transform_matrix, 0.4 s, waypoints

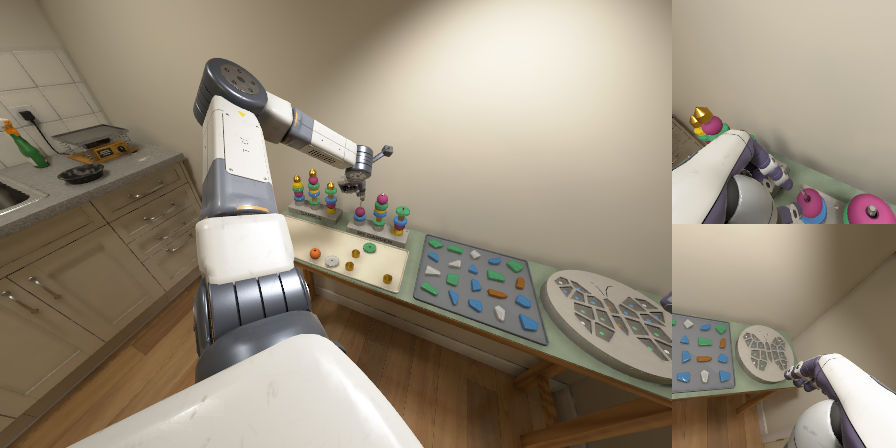R 477 31 423, 0 0 -100, 100 0 0, 96, tips 15 -12 123, 21 106 124, 4 106 125, -13 107 122, -28 104 102. L 478 643 176, 33 -1 -95, -2 -100 0, 7, tips 15 -30 125, 15 -60 128, 6 -43 74, -10 -41 66, -21 -39 60. Base. Head 63 40. Camera 90 76 609, 35 68 -64, 89 -46 0
right matrix: 0.001 1.000 -0.001 0.477 1.000 -0.001 0.000 0.031 0.000 -0.001 -1.000 0.423; gripper: 0.096; thumb: 0.015 -0.012 0.123; index: 0.021 0.106 0.124; middle: 0.004 0.106 0.125; ring: -0.013 0.107 0.122; little: -0.028 0.104 0.102
left matrix: 0.945 -0.018 0.326 0.478 -0.017 -1.000 -0.006 0.643 0.326 0.000 -0.945 0.176; gripper: 0.007; thumb: 0.015 -0.030 0.125; index: 0.015 -0.060 0.128; middle: 0.006 -0.043 0.074; ring: -0.010 -0.041 0.066; little: -0.021 -0.039 0.060
base: 0.000 0.000 0.000
head: 1.094 0.694

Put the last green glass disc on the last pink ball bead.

right matrix: 0.001 1.000 -0.001 0.477 1.000 -0.001 0.000 0.031 0.000 -0.001 -1.000 0.424
left matrix: 0.945 -0.007 0.326 0.459 -0.007 -1.000 -0.001 0.586 0.326 -0.002 -0.945 0.126; gripper: 0.039; thumb: 0.015 -0.010 0.125; index: 0.015 -0.084 0.125
head: 1.079 0.690
